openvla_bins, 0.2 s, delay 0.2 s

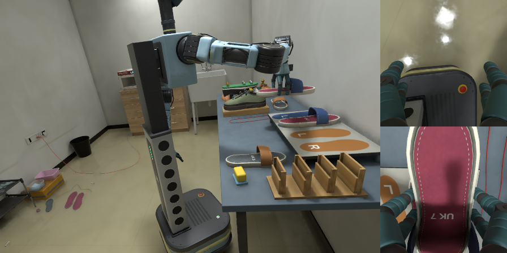R 454 -182 1024, 12 92 37, 8 -38 92, 74, tips 19 -45 131, 19 46 131, -19 47 131, -19 -47 131. L -126 269 1514, 18 77 61, 90 -37 21, 112, tips 19 66 131, 19 -66 131, -19 -66 131, -19 66 131. Base. Camera 1281, -14 -92 -37

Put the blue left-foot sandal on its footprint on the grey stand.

152 144 144 128 128 128 135 128 128 128 128 128 128 128 128 128 128 128 128 128 128 128 128 128 128 255 128 128 128 128 128 128 128 128 128 128 128 128 128 128 128
